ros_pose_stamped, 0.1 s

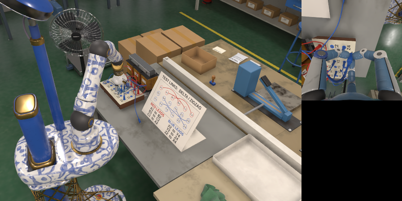R 329 376 153, 4 0 -100, -98 18 -4, 8, tips 0 -15 132, 9 5 131, -10 5 131. Base. Camera 48 -1084 1359, 24 72 -65, 95 -30 1
pose: {position: {x: 0.3295, y: 0.3756, z: 0.1532}, orientation: {x: -0.640, y: 0.768, z: -0.013, w: 0.018}}
gripper: {position: 0.0079}
thumb: {thumb_x: 0.0000, thumb_y: -0.0146, thumb_z: 0.1319}
index: {index_x: 0.0088, index_y: 0.0053, index_z: 0.1312}
middle: {middle_x: -0.0098, middle_y: 0.0050, middle_z: 0.1314}
base: {forward: 0.0000, left: 0.0000, turn_left: 0.000}

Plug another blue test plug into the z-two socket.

pose: {position: {x: 0.3534, y: 0.4019, z: 0.1556}, orientation: {x: -0.498, y: 0.867, z: -0.021, w: 0.031}}
gripper: {position: 0.0000}
thumb: {thumb_x: 0.0000, thumb_y: -0.0111, thumb_z: 0.1298}
index: {index_x: 0.0042, index_y: 0.0016, index_z: 0.1272}
middle: {middle_x: -0.0050, middle_y: 0.0021, middle_z: 0.1284}
